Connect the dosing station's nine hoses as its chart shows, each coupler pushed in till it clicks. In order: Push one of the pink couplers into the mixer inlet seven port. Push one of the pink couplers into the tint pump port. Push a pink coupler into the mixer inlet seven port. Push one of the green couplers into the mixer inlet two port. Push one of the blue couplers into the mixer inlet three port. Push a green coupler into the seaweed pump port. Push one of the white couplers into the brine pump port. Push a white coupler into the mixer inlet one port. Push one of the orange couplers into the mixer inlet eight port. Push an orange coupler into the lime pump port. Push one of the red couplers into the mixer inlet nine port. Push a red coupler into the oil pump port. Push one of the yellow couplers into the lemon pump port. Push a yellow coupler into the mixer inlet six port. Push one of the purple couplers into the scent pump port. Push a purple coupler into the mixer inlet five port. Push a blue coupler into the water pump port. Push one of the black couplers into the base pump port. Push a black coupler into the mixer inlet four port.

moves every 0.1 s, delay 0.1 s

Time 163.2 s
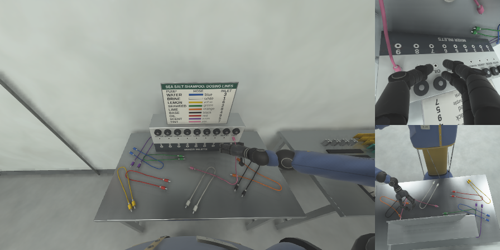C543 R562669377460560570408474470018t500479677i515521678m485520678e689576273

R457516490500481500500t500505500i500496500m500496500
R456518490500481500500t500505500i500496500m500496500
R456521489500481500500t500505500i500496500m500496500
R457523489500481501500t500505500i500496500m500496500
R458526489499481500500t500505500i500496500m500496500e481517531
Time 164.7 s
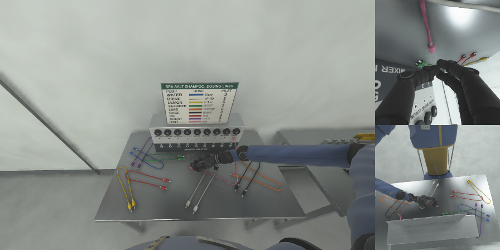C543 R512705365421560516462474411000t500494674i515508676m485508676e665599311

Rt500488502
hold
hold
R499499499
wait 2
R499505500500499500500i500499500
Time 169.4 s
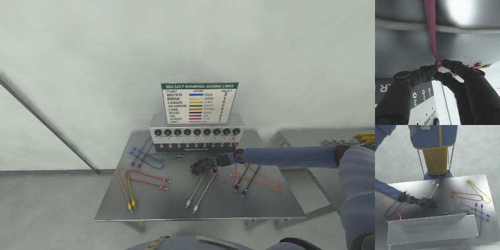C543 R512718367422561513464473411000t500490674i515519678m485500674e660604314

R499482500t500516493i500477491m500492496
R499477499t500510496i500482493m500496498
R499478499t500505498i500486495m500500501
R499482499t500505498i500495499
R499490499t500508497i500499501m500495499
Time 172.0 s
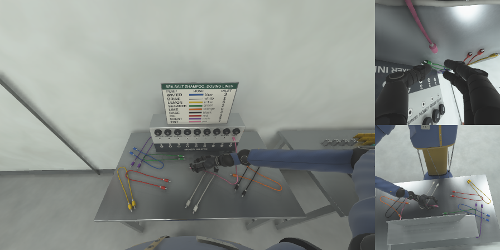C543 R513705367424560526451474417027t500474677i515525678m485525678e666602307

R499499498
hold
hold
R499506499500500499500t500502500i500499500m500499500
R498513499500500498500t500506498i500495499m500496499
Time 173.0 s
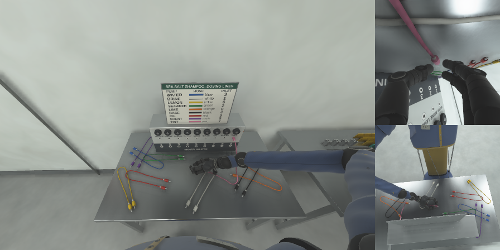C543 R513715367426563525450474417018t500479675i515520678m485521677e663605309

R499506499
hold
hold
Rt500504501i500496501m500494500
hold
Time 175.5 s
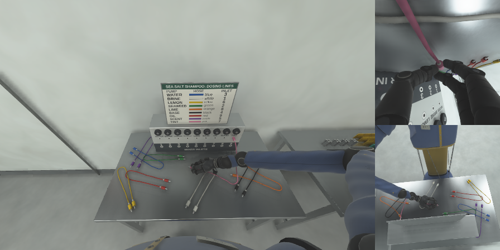C543 R513712367426563525450475417000t500491675i515521679m485501674e663605309

R499486499e503490502
Ri500484494e501494502
hold
hold
hold
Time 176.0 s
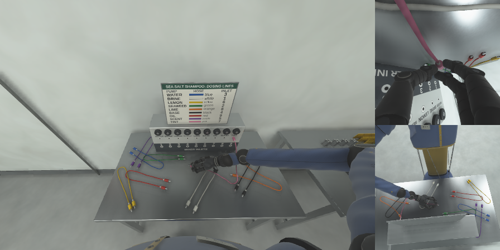C543 R513708367426563525450475417000t500490676i515520679m485502675e665601309

R500490496500505500500
R503483490500510500500
R509481477500514500500
R515482465500517500500t500508496i500483494m500499499
R520484458501519500500t500511495i500481493m500497498
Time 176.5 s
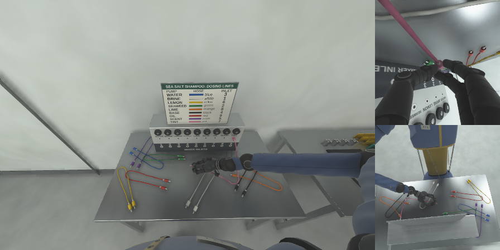C543 R517700358433563539435474429000t500490676i515520679m485502675e672601298

R522487459501519501500t500514493i500479491m500495497e520503459
R522491466501519501500t500516492i500477490m500493496
R522493474501520501500t500518491i500475490m500492496
R524495483501520500500t500520489i500473488m500490495
R526496492501520500500
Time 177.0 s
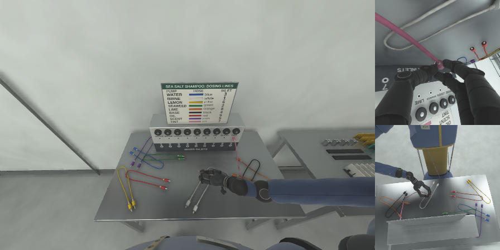C543 R529695344448563558416474453000t500490675i515520679m485501674e678604283

R526497501501520500500t500520490
R525498509501520500500
R525498519501520500500e496512497
R526497529502520500500e493511504
R524495539502519499500
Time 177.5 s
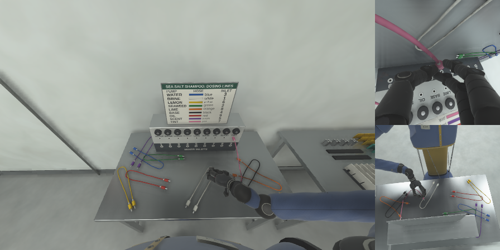C543 R546694351474562574404473489000t500491675i515520679m485500673e677612277

R520495544501517499500
R517498547501516499500
R514501547501514499500e490503521
R509506545501511499500e489503522
R506510541501509499500e489505519
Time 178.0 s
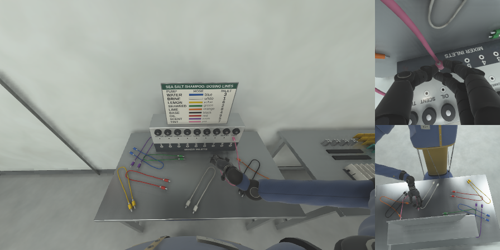C543 R556695376495561579404474514000t500491675i515520679m485500673e672615286

R502512535500508500500e488507516
R499513528500506500500i500472487e490507512
R498510520e492506508
R499506513500502500500e496503504
R499502505
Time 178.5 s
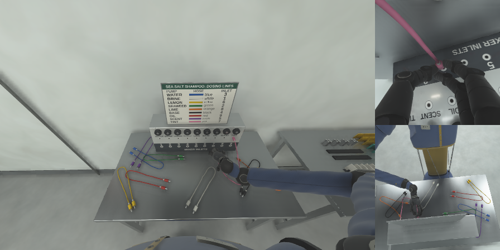C543 R557701389502561579406474522000t500491675i515520679m485500673e666619292

Rt500514493i500476489m500495497
Rt500509497i500480492m500499500
Rt500505498i500483493m500502501
R499499500
R498499502
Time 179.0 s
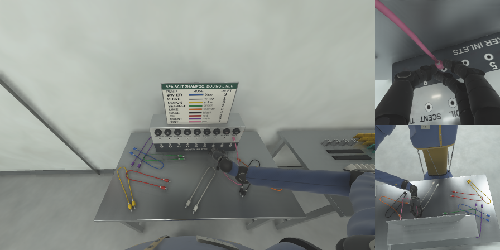C543 R557702391502561579406474523000t500489676i515519679m485502674e666619293

R497499505
R496499507
R496499507
R497499507500499500500
R498498506
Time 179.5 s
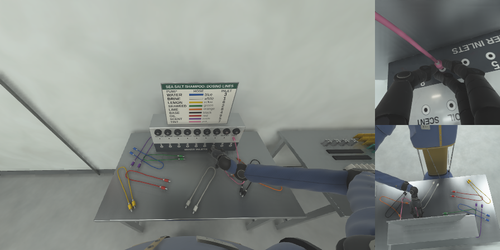C543 R556702394502561579406474523000t500488676i515519678m485502675e665620294

R498498505
R498498503
R499499501
R499499500
hold
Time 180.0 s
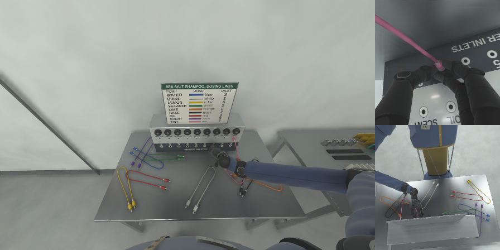C543 R556702397502562579406474523000t500488676i515519678m485502675e664620295

hold
hold
R499499502
R499498504
R498498505
R499499506t500512496i500484494m500498499
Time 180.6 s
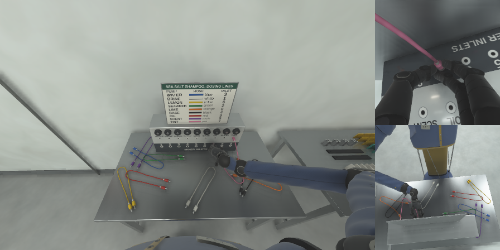C543 R556702398502562579406474522000t500488676i515518678m485502675e664620295

R499499506t500515494i500483493m500496498
R499499506t500516492i500483493m500494497
R499499507t500517491i500482493m500492496
R500501507t500517490i500486495
R501501509
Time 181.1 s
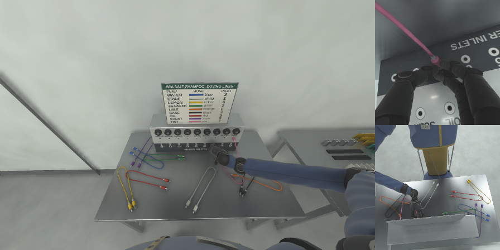C543 R556701401501562579406474522000t500492674i515512675m485502674e664620296

R501501510t500518490m500491496
Ri500485495
hold
Rt500520489i500484494m500491496
hold
R501501509
R500500510
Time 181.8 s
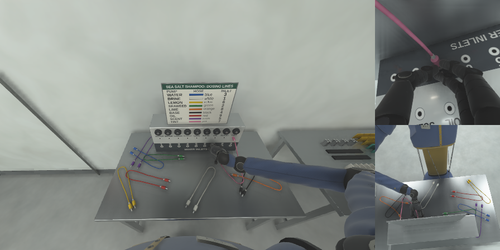C543 R556701402501562578406474522000t500492674i515512676m485501673e664620297

R500499511
hold
R500499512
Re499497505
R501499512
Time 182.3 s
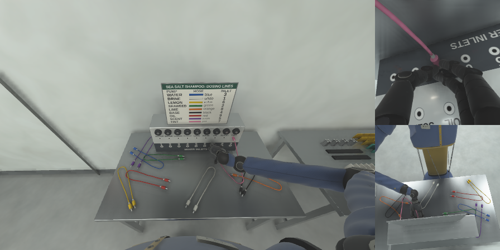C543 R555701402502562578406474523000t500492674i515512676m485500672e664621297

hold
hold
hold
R500499505t500517491i500487495m500495499
R499499499t500504497i500497499m500507503
R499499497t500488501i500509501m500520505
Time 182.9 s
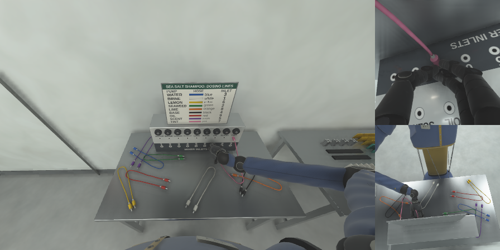C543 R556701402502562579406474523000t500492674i515512676m485500672e664620297

R498499496t500482502i500513502m500524505
R498499494t500483503i500514503m500524506
R498499493501500499500i500508502m500523506
R497500492501501499500i500502501m500520505
R497501491501501500500m500516504
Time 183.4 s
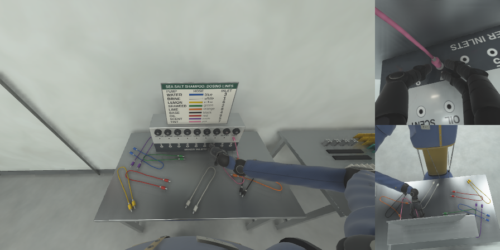C543 R555701398502561579406474523027t500475676i515525678m485523677e664620296

R498501491501501500500m500510502
R499500493m500498500
Rm500492499
R499499497m500491499
Rm500494499
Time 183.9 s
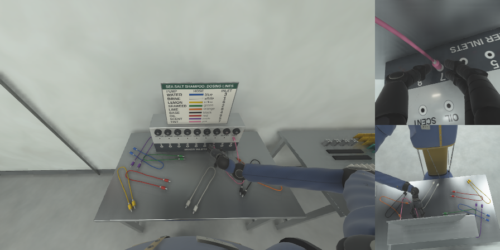C543 R555701395503560580406474524029t500474677i515525679m485528679e663621296

hold
hold
R499500498
hold
R499501498
R500501498
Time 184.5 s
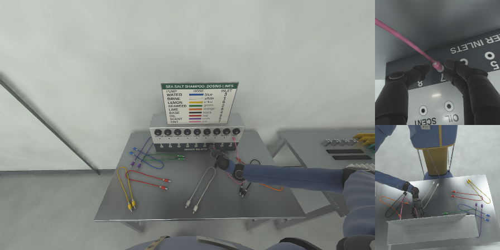C543 R555702395503561580406474524028t500474677i515525679m485525679e663621296

Rt500505500i500494500m500494500
hold
Rt500505500i500494500m500494500
Rt500505500i500494500m500494500
Rt500505500i500494500m500494500
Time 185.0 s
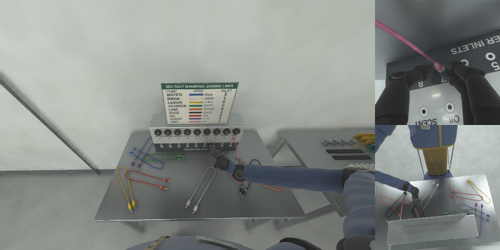C543 R555702395503560580406474524018t500479677i515519679m485520679e663621296

Rt500505500i500494500m500494500
Rt500502500i500494499m500494499
Rt500499500i500494500m500494500
Ri500499500m500494500
Rt500506498i500496498m500497499
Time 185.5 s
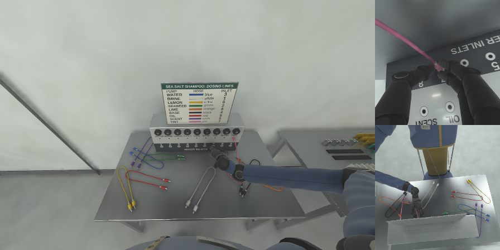C543 R555702395503560580406474524007t500482677i515512679m485511678e663621296

Rt500508497m500498498
Rt500508497i500496498m500499498
R499498500t500506498
R499498502i500496499
R499499505
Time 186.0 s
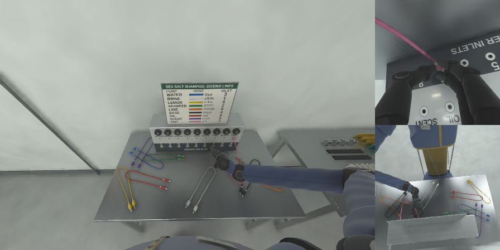C543 R555702395503561579406474524000t500486675i515511678m485507676e663621296

R498499507
R498499508
R499498510i500497499
R499499510
R499499506
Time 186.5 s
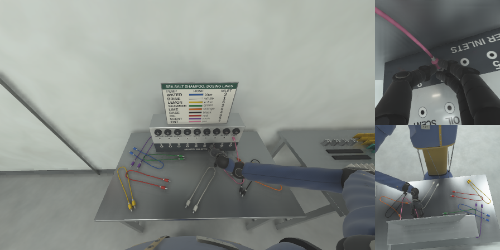C543 R555702398503561580406474524000t500488675i515509677m485507676e662621297

R499499503
R499498503e501497502
R500498504
hold
R500499503
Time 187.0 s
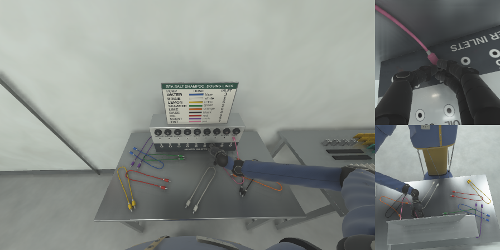C543 R555702400503560580406474524000t500489675i515508677m485504675e662621298

hold
Ri500499500
hold
R500499503
R500499505
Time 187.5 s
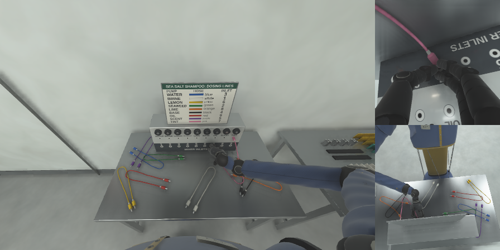C543 R555702401503560580406474524000t500489675i515507677m485504674e662621298

R499499506
R500498507
R501498509
R501498510m500505504
hold
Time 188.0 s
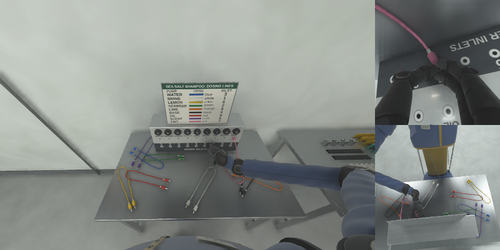C543 R555702402503561579406474523000t500488675i515507677m485501672e662621299

R502499509
R502499509
hold
hold
R501499503t500501500i500502500m500509505
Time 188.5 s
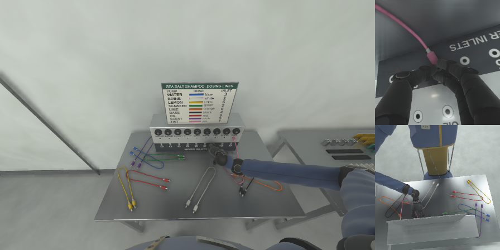C543 R555702402503560580406474523000t500488675i515507677m485500672e662621299

R500499498t500495501i500508501m500515506
R498499497t500488501i500515501m500521506
R497499496t500487501i500516501m500520505
R497498495m500524506
R498497494m500523505
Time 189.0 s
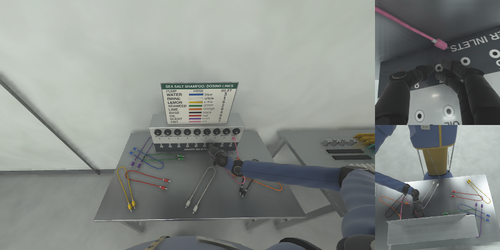C543 R554702400503560580406474524013t500478676i515519678m485509674e661621298

R499496492i500502500m500522505
R499496491m500518503
R500497491m500511502
R500498493m500500501
R499499495m500492499
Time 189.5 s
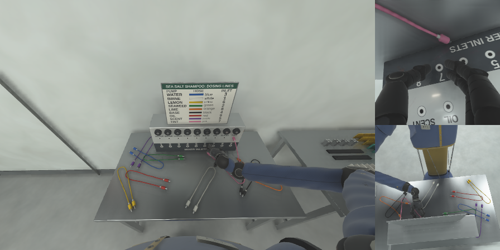C543 R555701396503560580406474524033t500474676i515525678m485535679e663621297

R499499497m500490498
hold
Rm500496499
Rm500498500
R498498500
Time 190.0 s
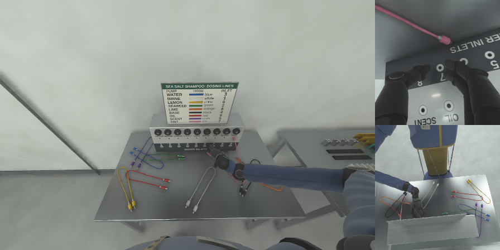C543 R555701395503560580406474524028t500474676i515525678m485525678e663621296

R498498502
R498498503
R498497503
R498497503
R498498503
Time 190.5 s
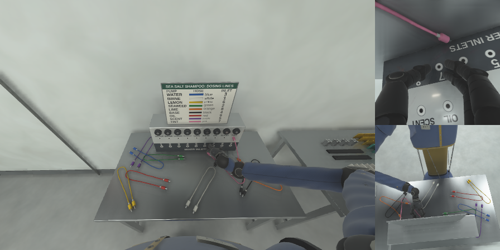C543 R554701397503560580406474524028t500474676i515525678m485525678e663621297

hold
R499498500
Rt500505500i500495500m500496500
hold
Ri500495500
Rt500504500i500495500m500496500
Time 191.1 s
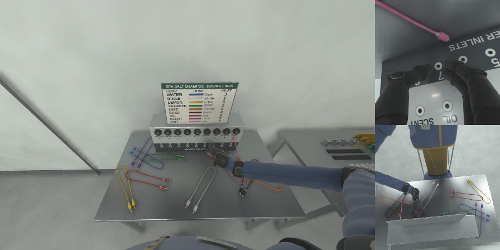C543 R554701398503560580406474524021t500478676i515522678m485521677e662621297

Rt500504500i500495500
Rt500504500i500495500m500496501
Rt500504500i500495500m500496500
Rt500504500i500495500m500496500
Rt500504500i500495500m500495500
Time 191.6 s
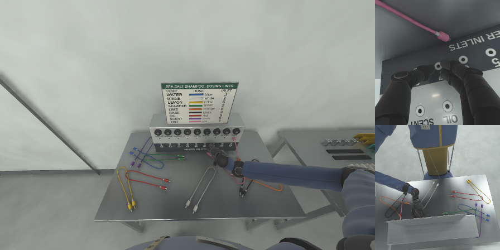C543 R554701398503560580406474524008t500484676i515514678m485516678e662621297

Rt500504500i500495500m500496500
Rt500504500i500495500m500496500
Rt500504500m500495500
Rt500504500
Rt500503499i500497499m500498499
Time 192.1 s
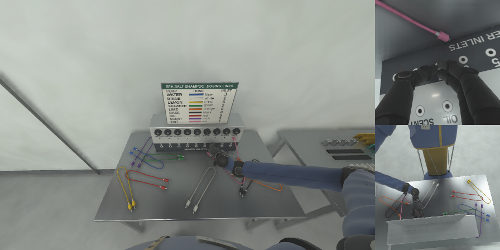C543 R554701398503560580406474524000t500490676i515508678m485510678e662621297

Rt500511495i500491496m500492496
R499499500t500519490i500484492m500485493
R499499502t500523486i500481490m500482491
R499498503t500516491i500486493m500488494e501497501
R498498502t500510495i500491496m500493497
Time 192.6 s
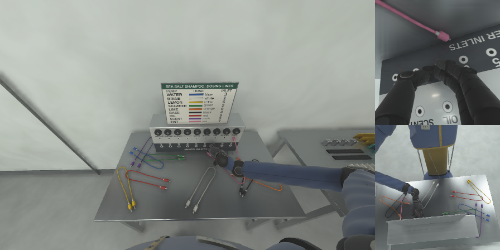C543 R554701399503560580406474524000t500496674i515504677m485505676e662621297

R498498502t500503498i500496498m500498499
R499499503t500498500i500501500m500503501
R499498504t500498501i500501501m500504502
R499498505
Rt500499500
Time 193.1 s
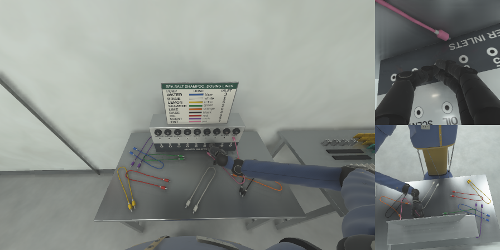C543 R554701400503561579406474524000t500493675i515505677m485504675e662621298

hold
Rm500505503
hold
R500498502i500499500
R500498493501499500500m500506503
R500495482501498500500
R498487470500494500500i500500499m500503501
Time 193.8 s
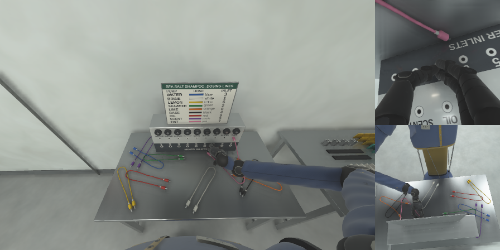C543 R554701398502560580406474523000t500492675i515505678m485507677e662620298

R497475466500490500500e525476481
R496463476500485500500m500499500e530463481
R494458489501482500500e530455484
R493472497500481500500e524461487
R492492500499480500500i500499500
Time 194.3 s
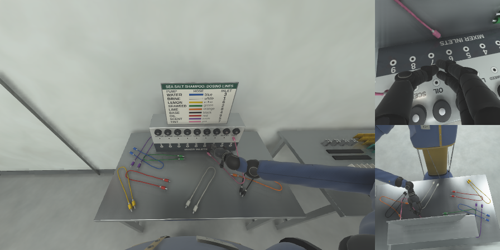C543 R552685388484559579403474500000t500492675i515505677m485508678e674607290

R493517502499480500500t500501500
R494534504499481501500
R495541509499483501500
R496539515500486500500m500499500e493506509
R497528516500491500500e493505511
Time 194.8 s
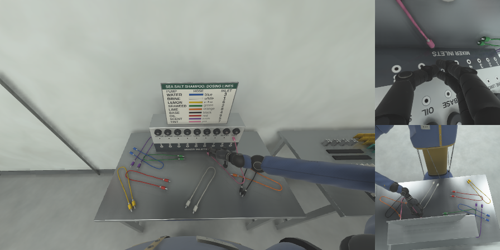C543 R548699391459560569409474469000t500492675i515505677m485508678e676603288

R499515513e495503508
R499505506t500496501i500505500m500504500
R499500501500499500500t500488502i500513501m500511501
Rt500484502i500516501m500515501
Rt500487501i500514501
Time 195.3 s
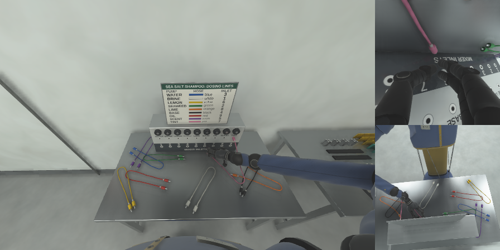C543 R548705395455560566411474463011t500482677i515515678m485516678e674604291

Rt500493500m500507500
Ri500504500
hold
hold
hold
R499504500
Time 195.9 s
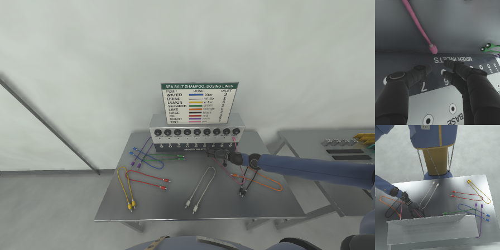C543 R548705395455560566411474463025t500475677i515523678m485523678e674604291

R499511500
R499516500499499499500
R499518501
R499516501
R498513499
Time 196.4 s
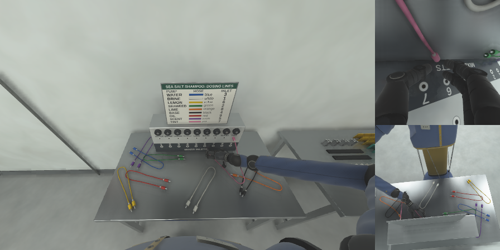C543 R548714396455561565411474462025t500475677i515523678m485523678e671609293

R499509499
R499505499
R500502499
hold
hold
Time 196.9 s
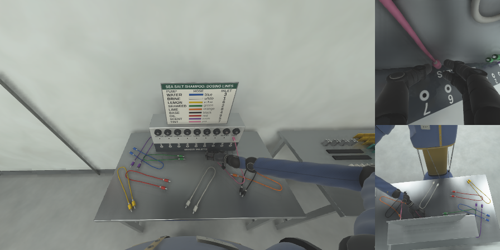C543 R548717396455561565411474462025t500475677i515523678m485523678e670610293

hold
R499500499
R499502499
R499503499
R500503499
R499503499
R499503498500500501500
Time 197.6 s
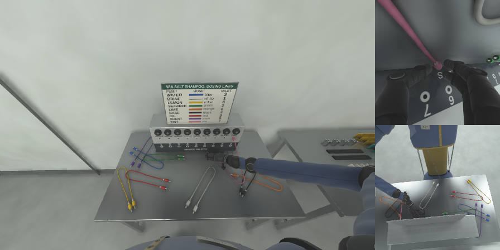C543 R548718396455561565411474462024t500476676i515523678m485523678e670611293

hold
hold
hold
R498502497t500502501i500495500m500495500
Rt500503501m500494500
Rt500504501i500495500m500494500
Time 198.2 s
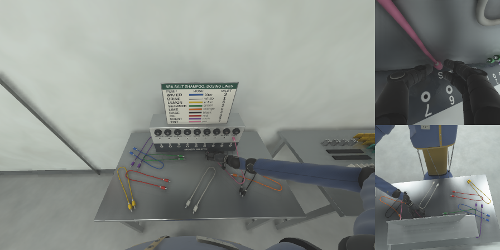C543 R548718396455560566411474462020t500478676i515522678m485521678e670611293

Rt500504501i500494500m500494500
Rt500505500m500494500
Rt500506500i500494500m500494500
R499503498t500506499i500493499m500494499
Rt500501499i500498499m500494499
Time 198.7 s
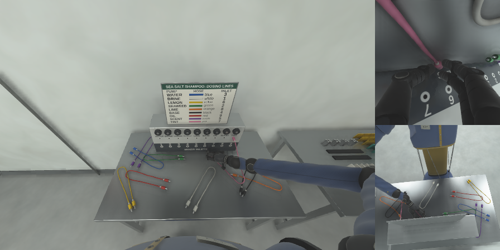C543 R548718396454560566411473463008t500484677i515519679m485512678e670611293

Rt500506497i500493497m500496498
Rt500516493i500486495m500490496
Rt500524488i500478491m500485492
Rt500524487i500475490m500485492
Rt500520490i500477491m500491495
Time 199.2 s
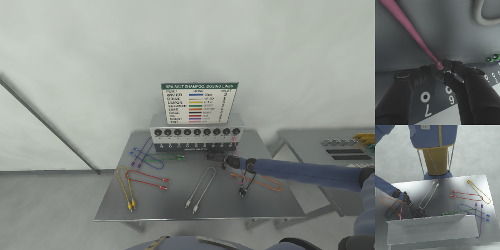C543 R548718396454560566411473463000t500489675i515520679m485502674e670611293

Rt500513494i500481494m500497499
Ri500481493
Rt500520490i500474489m500492496
R498502498i500473489m500491495
R499498498
